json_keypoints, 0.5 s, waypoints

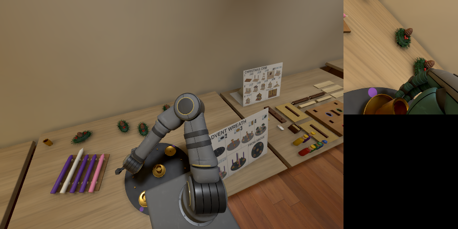R 366 193 62, -1 0 -100, 99 -14 -1, 38, tips 12 14 104, 17 64 105, 3 64 105. Base. Head -22 48. Camera 13 130 767, 62 -25 -74, -37 -93 0
{"arm": {"points": [366.7, 192.6, 182.0, 337.5, 196.7, 62.2, 394.5, 188.9, 61.9], "thumb": [12.5, 14.0, 104.3], "index": [17.4, 64.2, 104.9], "middle": [3.4, 64.2, 105.4]}, "base": [0.0, 0.0, 0.000], "head": [-0.383, 0.837]}

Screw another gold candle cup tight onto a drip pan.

{"arm": {"points": [364.3, 190.5, 182.0, 348.4, 187.7, 62.0, 379.8, 194.6, 62.0], "thumb": [12.6, 21.3, 104.3], "index": [17.4, 57.3, 104.9], "middle": [3.4, 56.6, 104.8]}, "base": [0.1, -0.1, 0.000]}
